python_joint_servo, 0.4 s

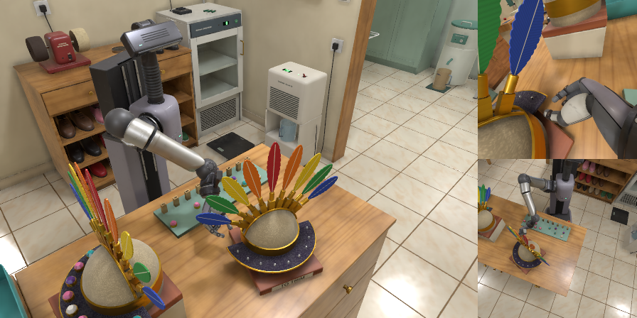R joints 153 41 8 110 64 61 23, 553 -379 78, 86 -15 -48, -35 -86 -36, 10, tips 13 24 104, 13 56 105, 5 37 62, -8 33 55. Torso joints 530. Base. Camera 892 -985 839, -35 73 -58, 90 43 -1
arm.servo_j([2.669, 0.719, 0.146, 1.916, 1.124, 1.057, 0.406])
arm.gripper.move(0.010)
arm.move_thumb(0.013, 0.024, 0.104)
arm.move_index(0.013, 0.056, 0.105)
arm.move_middle(0.005, 0.037, 0.062)
arm.move_ring(-0.008, 0.033, 0.055)
torso.move(0.530)
base.move(0.000, 0.000, 0.000)

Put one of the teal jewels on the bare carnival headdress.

arm.servo_j([2.676, 0.675, 0.092, 1.919, 1.141, 0.988, 0.093])
arm.move_index(0.013, 0.055, 0.105)
arm.move_middle(0.005, 0.036, 0.063)
